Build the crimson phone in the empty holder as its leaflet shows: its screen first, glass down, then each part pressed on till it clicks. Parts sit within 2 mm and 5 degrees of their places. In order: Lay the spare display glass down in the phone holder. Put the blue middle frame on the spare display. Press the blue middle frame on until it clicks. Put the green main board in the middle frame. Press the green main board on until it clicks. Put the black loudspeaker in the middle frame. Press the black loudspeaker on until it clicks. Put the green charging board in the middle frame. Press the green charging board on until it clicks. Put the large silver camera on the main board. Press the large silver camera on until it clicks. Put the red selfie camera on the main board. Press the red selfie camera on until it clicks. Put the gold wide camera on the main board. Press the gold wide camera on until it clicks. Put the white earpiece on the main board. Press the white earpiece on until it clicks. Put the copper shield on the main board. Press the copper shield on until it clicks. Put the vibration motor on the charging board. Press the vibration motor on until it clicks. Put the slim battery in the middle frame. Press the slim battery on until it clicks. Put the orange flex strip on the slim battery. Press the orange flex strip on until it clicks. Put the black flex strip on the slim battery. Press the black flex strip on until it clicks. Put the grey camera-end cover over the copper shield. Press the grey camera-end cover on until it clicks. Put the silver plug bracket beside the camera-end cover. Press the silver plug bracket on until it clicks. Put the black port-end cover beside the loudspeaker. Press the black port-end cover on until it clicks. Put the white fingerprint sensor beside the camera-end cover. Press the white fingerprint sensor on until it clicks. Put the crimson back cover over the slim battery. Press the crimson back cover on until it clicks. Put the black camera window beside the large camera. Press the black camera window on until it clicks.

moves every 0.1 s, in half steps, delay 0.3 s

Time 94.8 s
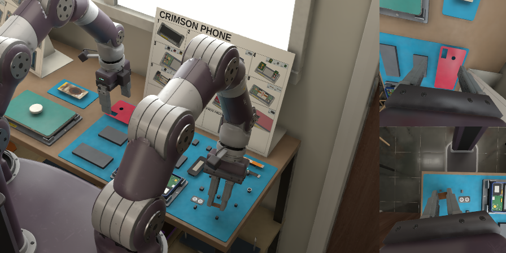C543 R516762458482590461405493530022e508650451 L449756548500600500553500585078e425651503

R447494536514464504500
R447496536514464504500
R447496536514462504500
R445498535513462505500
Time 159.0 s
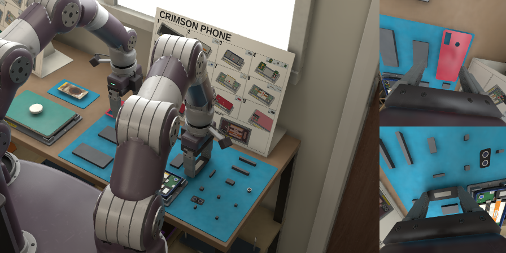C543 R508769497500600499446499416071e495655458 L458756542501600500553500585084e429652499

R439492430500498500500
R438500431e469470482 Le502504501
R447504439
R462506455
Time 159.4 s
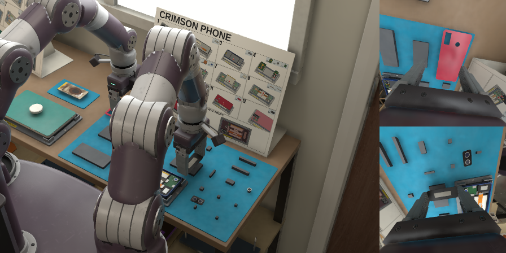C543 R500762489500600500446500416071e488645451 L458756542501600500553500585084e429652499

R474506469
R486502485
hold
hold
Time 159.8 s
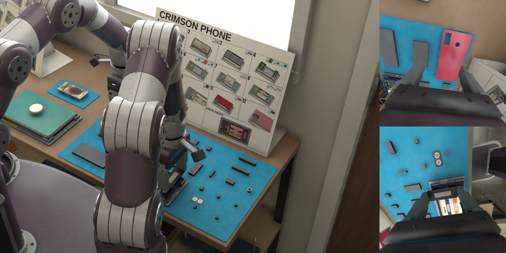C543 R490763479501600500447500415071e484642450 L458756542501600500553500585084e430652499

hold
R501502498500500500495
R499504497
R498506499
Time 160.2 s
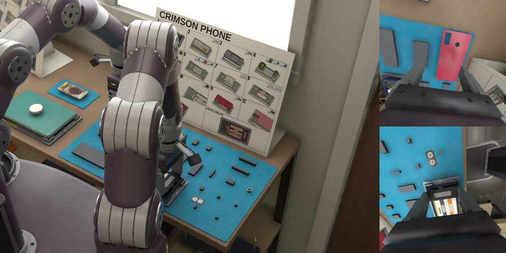C543 R489763477500600499447500415071e484642449 L458756542501600500553500585084e429652499

R498504499
R501502498
R501502498500500500510
R499500497500500500506
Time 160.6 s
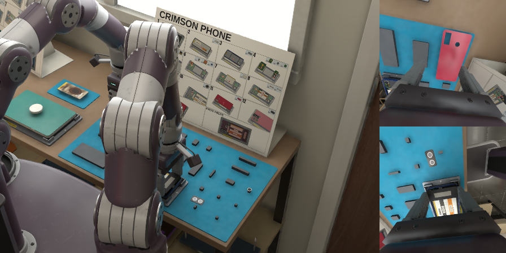C543 R488765477500600499447500415071e484643450 L458756542501600500553500585084e429652499

hold
hold
hold
R501496498
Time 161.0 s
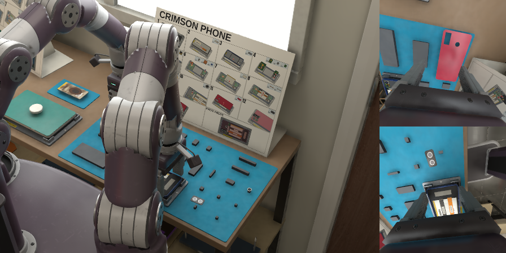C543 R488765477500600499447500415077e484643450 L458756542501600500553500585084e429652499

R501492498
hold
hold
hold
R498498499500500500460
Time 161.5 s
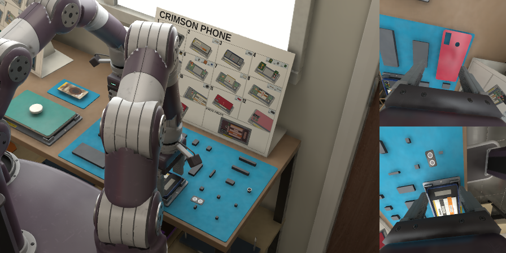C543 R489764477500600499447500415077e484642450 L458756542501600500553500585084e429652499

R498498499500500500460
R501498498500500500460
R501498498500500500463
hold
hold
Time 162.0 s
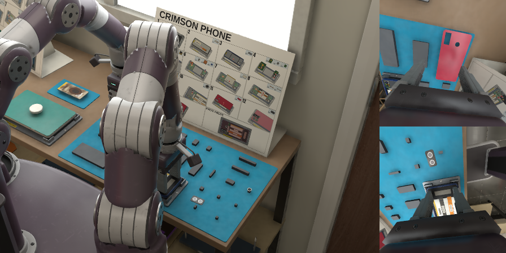C543 R488764477500600499447499415037e484642450 L458756542501600500553500585084e429652499

R499502497
R499504497
R499508497
R498510499
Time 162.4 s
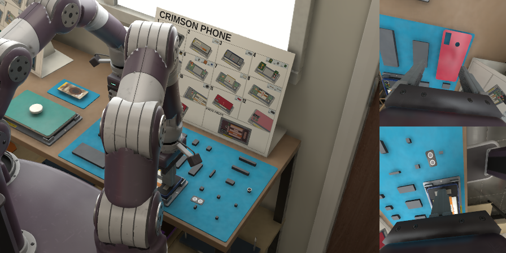C543 R489764477500600499447499415000e484642450 L458756542501600500553500585084e429652499

R498510499
R499512497
R501514498
hold
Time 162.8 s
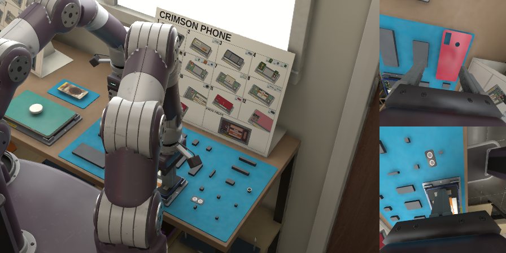C543 R489765477500600499447499415000e484643450 L458756542501600500553500585084e429652499

R499512497
hold
hold
R499500497
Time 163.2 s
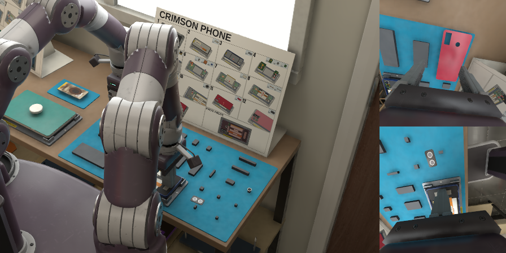C543 R489766477500600499447499415000e484644451 L458756542501600500553499585084e430652499

R504490498
R524482498
R548478498500500500518
R574482499
R592486501
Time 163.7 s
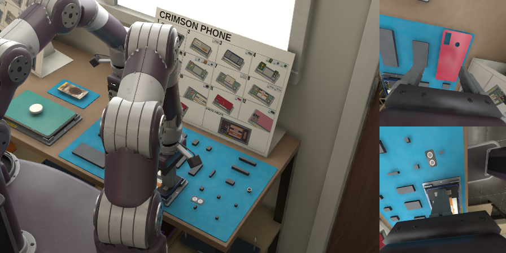C543 R489765477500600499447499415000e484643450 L458757542501600500553500585084e430652499

R603490502
R603494502501500498500
R603500502
R601504501
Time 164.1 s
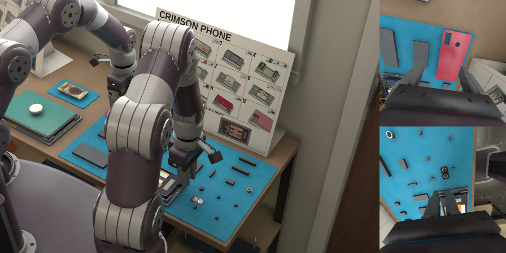C543 R505761477499600499447499415018e496642447 L458756542501600500553500585084e429652499

R592506501
R578506501
R557506501
R539504500
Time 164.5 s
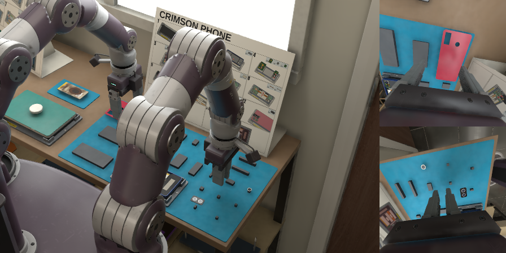C543 R524762478499600499447499415018e505645446 L458756542501600500553499585084e429652499

R519502499
hold
R500498500
hold
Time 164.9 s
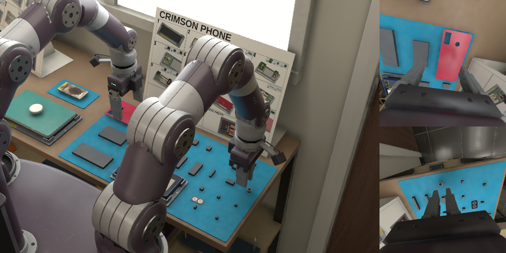C543 R537763478499600499447499415018e513649445 L458756542501600500553500585084e429652499

R501500498
R506510494
R511522490
R509526492
R506524494
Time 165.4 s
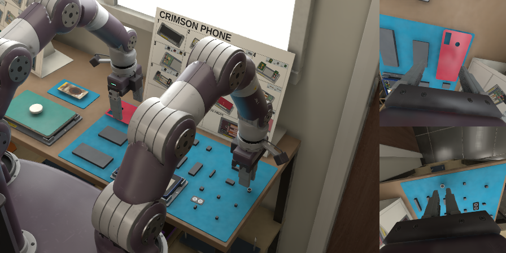C543 R538764478500600499447499415018e513650446 L458756542501600500553500585084e429652499

R502516497
R499510497
hold
hold
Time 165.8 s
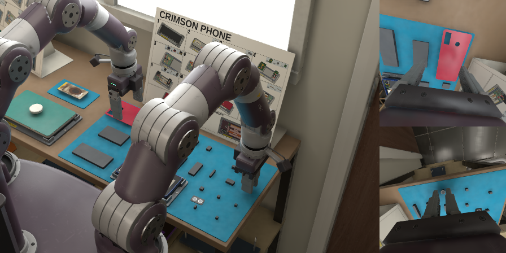C543 R540769477500600499447499415018e515653446 L458756542501600500553500585084e429652499

hold
R498498499501500498497
R498498499501500498496
R498498499500500500500
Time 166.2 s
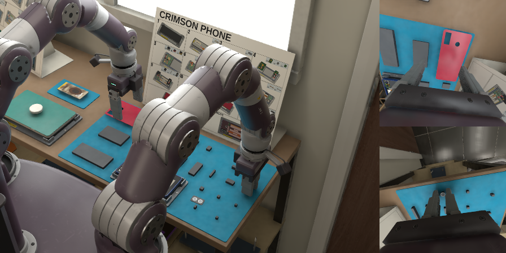C543 R540770477500600499447499415018e516654447 L458756542501600500553500585084e429652499

R498498499500500500497
hold
R499498497500500500497
hold
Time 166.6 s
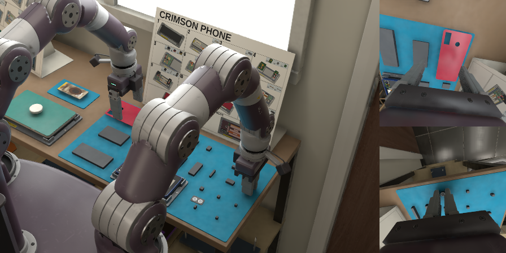C543 R540770477500600500447500415011e515654447 L458756542501600500553500585084e429652499

hold
R498488499
R498470499
R485460503
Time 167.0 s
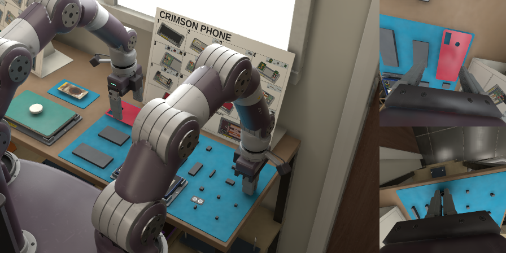C543 R540770476500600500447500415010e515654447 L458756542501600500553500585084e429652499

R461466507
R433478512
R408486518
R393490521
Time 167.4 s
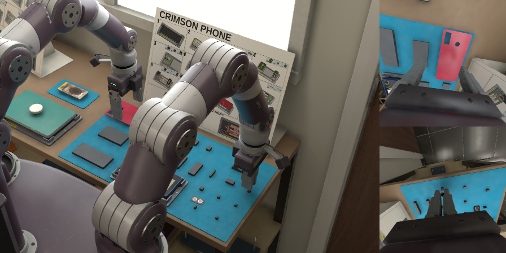C543 R538764477500600500447500415010e514650445 L458756542501600500553500585084e429652499

R390492522
R388494521
R387496522
R387500522
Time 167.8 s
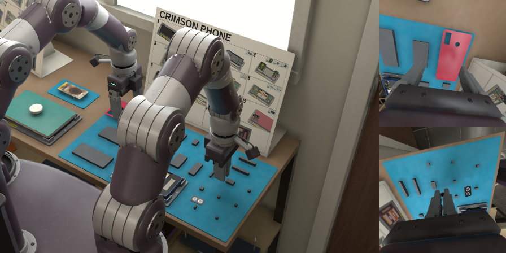C543 R517761482501600499447500415010e500645448 L458756542501600500553500585084e429652499

R389502523
R390504522
R390504522
R394506519500500504500
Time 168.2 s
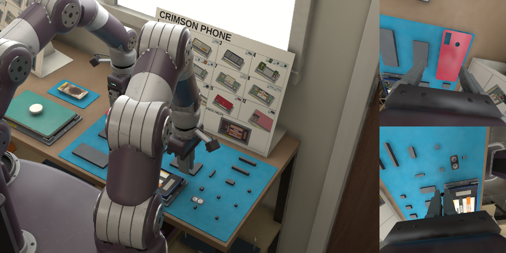C543 R497761487502600499447500415010e489644451 L458756542501600500553500585084e429652499

R407506517
R426506515
R446504510
R467502504
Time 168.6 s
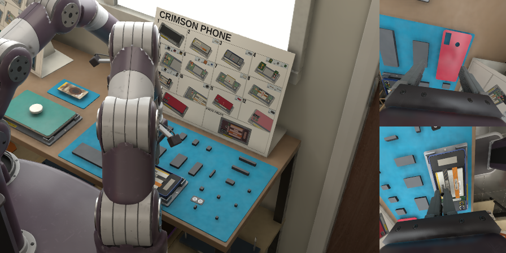C543 R473763492501600499447500415010e473646455 L458756542501600500553500585084e429652499

R486500501
hold
hold
hold
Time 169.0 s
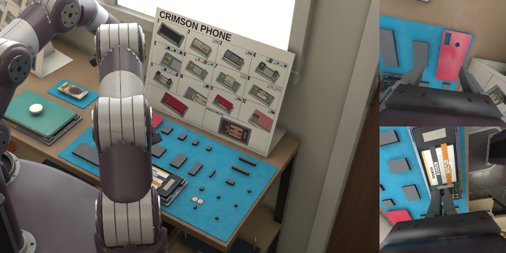C543 R465763494500600499447499415010e469647456 L458756542501600500553500585084e429652499

hold
hold
R502498497
hold
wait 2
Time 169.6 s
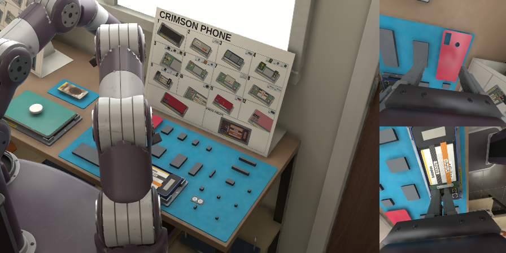C543 R465763494500600499447499415010e469647456 L458756542501600500553500585084e429652499

R501502498
R500506500
R498506499
R499506497
hold
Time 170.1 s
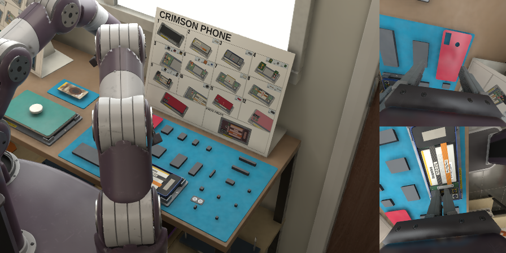C543 R466764494500600499447499415010e469648456 L458756542501600500553500585084e429652499

R501502498503500499507
hold
R499500497500500500500
R499498497
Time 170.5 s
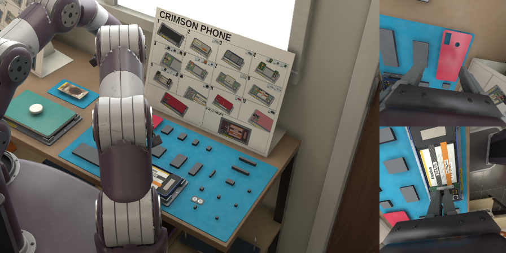C543 R466765494500600500447500415017e469649456 L458756542501600500553500585084e429652499

hold
R501492498
R501488498
hold
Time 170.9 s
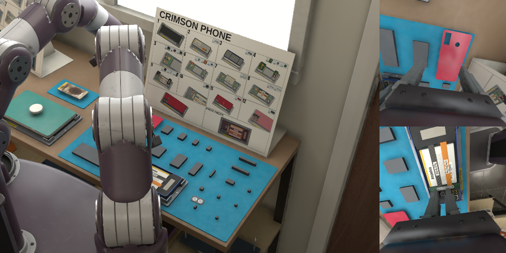C543 R466765494500600499447500415017e469649456 L458756542501600500553500585084e429652499

R499496497
R499498497500500500483
hold
hold
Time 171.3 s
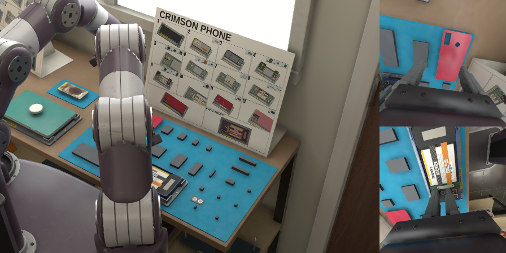C543 R466764494500600499447500415017e469648456 L458756542501600500553500585084e429652499

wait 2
R501502498
R501506498
R501508498
R499508497
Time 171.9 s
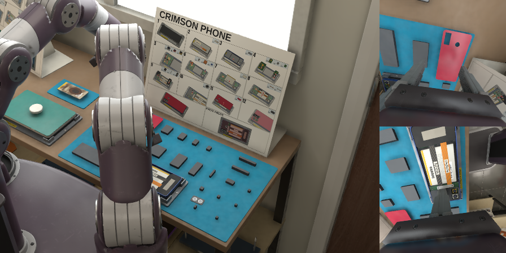C543 R466764494500600499447500415000e469648456 L458756542501600500553500585084e429652499

R499508497
R499510497
hold
hold
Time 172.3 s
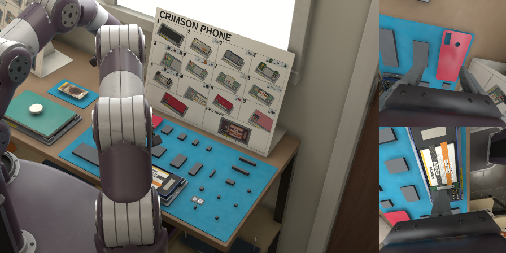C543 R466765494500600500447500415000e469649456 L458756542501600500553500585084e429652499

R499498497 L502500501
R505488496
R524482486 L503502502
R548480473500500500540 L503502502
R574482457500500500540 L503502502
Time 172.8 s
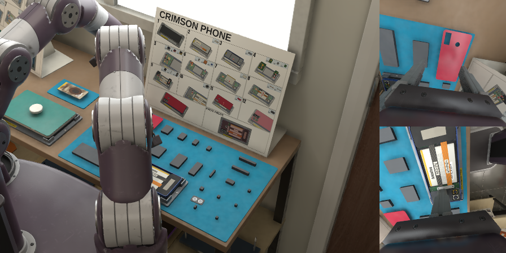C543 R466765494500600499447500415000e469649456 L458757542501600500553500585084e430652499

R589482450500500500540 L504502505
R597482448501500498540 L504504505
R600480447499500497540 L504504505
R599480445498500499524 L502504504
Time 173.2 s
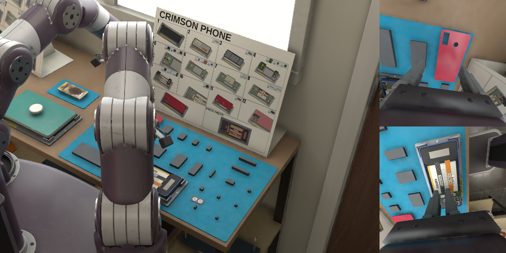C543 R477761487500600499447499415040e477643451 L459758543501600500553500585084e430654500

R599480445 L502504504
R598480446499500497500 L504504505
R598480446 L504504505
R598482446 L502504504
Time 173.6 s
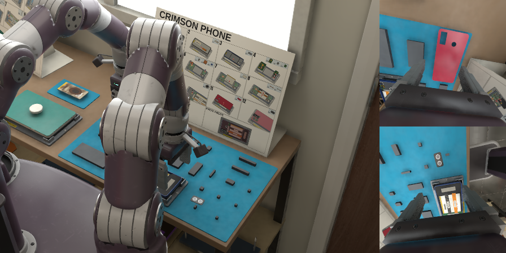C543 R497758477499600500447499415094e490638444 L460759545501600500553500585084e431656501

R600480447 L502506504
R598480446 L502504504
R596480447 L502504504
R588482452 L502504504
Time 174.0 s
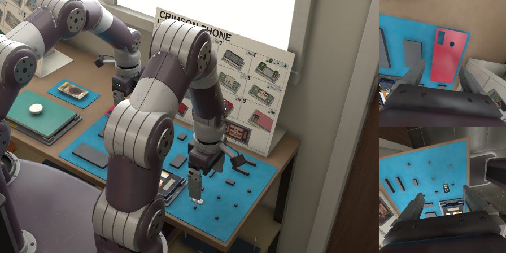C543 R514754467499600500447500415094e498635437 L460760546501600500553500585084e431657502

R578484458 L502504504
R556488468 L501502503
R535492479
R518494489 L498500499
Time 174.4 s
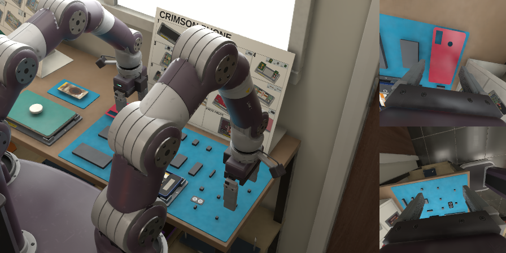C543 R536750455499600500447500415094e509634428 L461761547501600500553500585084e432659503

hold
R501498498
hold
hold
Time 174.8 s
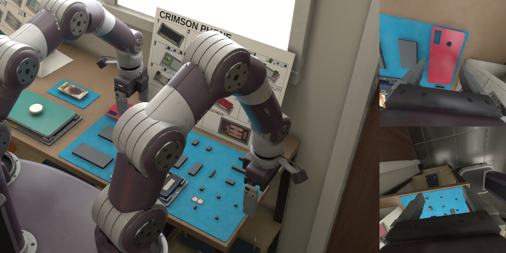C543 R542749452499600500447500415094e511634426 L462762547501600500553500585084e432660503

hold
hold
R496498500
hold
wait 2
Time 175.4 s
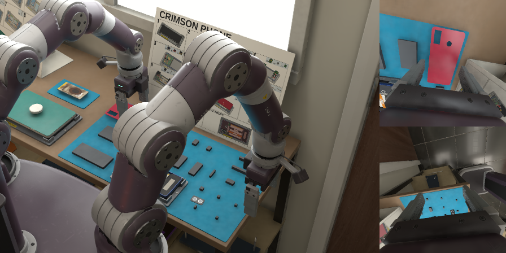C543 R542749452500600500447500415094e511634426 L462762547501600500553500585084e432660503

L498510499
L498524499
L498528499
L498524499
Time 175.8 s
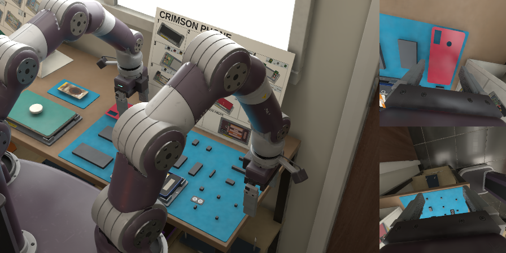C543 R542749452500600500447500415094e511634426 L462763547501600500553500585084e432660503

L498518499
L498510499
hold
hold
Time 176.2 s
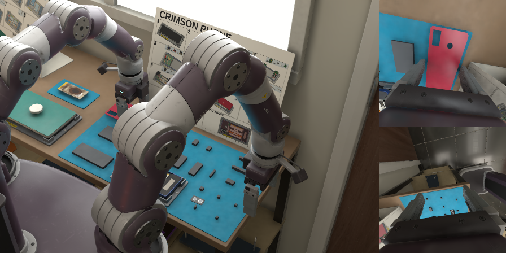C543 R542749452500600500447500415094e511634426 L461768547501600500553500585084e433664505

L498498499500500500496
hold
L498498499500500500496
L498498499500500500496
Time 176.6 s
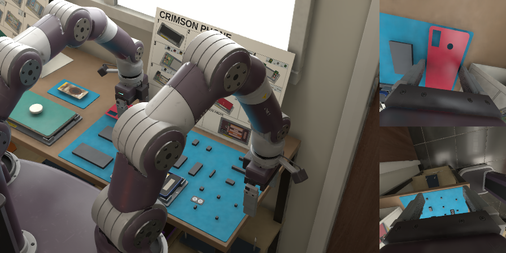C543 R542749452500600500447500415094e511634426 L461769548501600500553500585082e433664505

L498498499500500500496
L498498499500500500496
hold
hold
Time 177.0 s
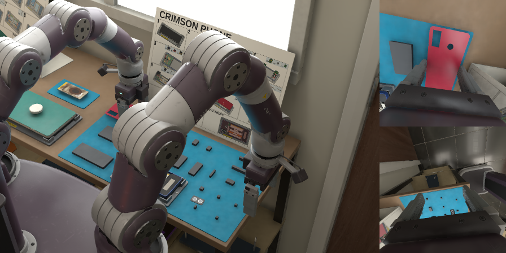C543 R542749452500600500447500415094e511634426 L461769548501600500553500585075e433664505

L499496497
L499478497
L499460495
L505458475
L511470449
L518480422
L521486404
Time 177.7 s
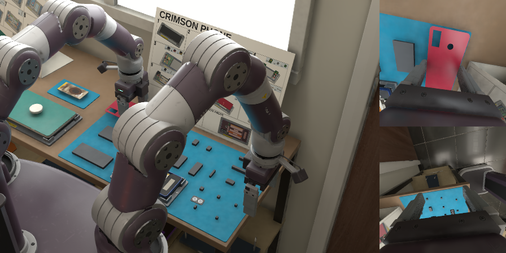C543 R542749452500600500447499415094e511634426 L462765547501600500553500585075e432661504

L525490394
L526494392
L526496392
L525500394
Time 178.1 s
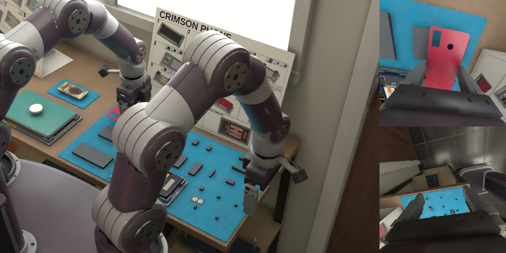C543 R542749452500600499447499415094e511634426 L465760533501600501553499585075e434653495

L525504394
L524506396
L521506404
L518506418
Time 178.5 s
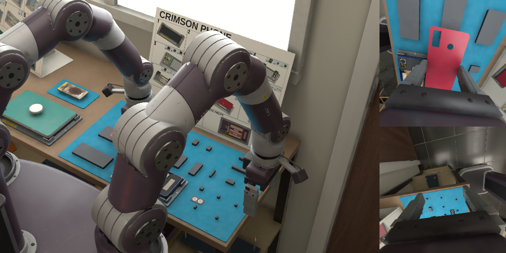C543 R542749452500600499447499415094e511634426 L470760511501600501553499585075e438647483

L513506438
L508506458
L503502479
L500500493500500500500
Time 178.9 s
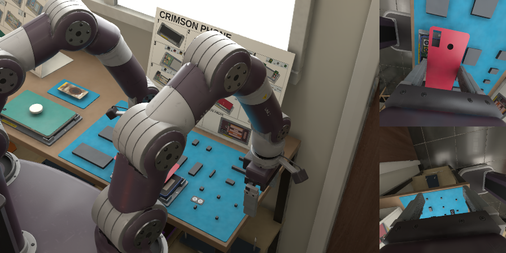C543 R542749452500600500447499415094e511634426 L475761490500600500553500585075e443645471

hold
hold
L498502499500502500506
L498506499
